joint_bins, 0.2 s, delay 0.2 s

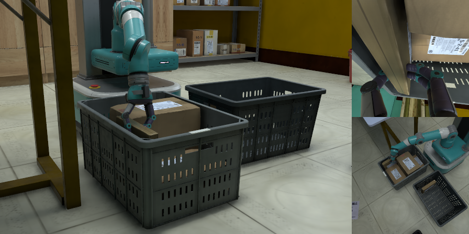R joints 23 84 34 -11 48 -128, 639 -238 233, 34 -12 -93, 0 99 -13, 25, tips 0 -42 123, 10 -2 113, -10 -2 116. Torso joints 28. Camera 1524 -701 557, -81 52 -28, 54 84 1

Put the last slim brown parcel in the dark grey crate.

129 105 140 125 143 123 25 128 128 128 128 128 128 128 128 128 128
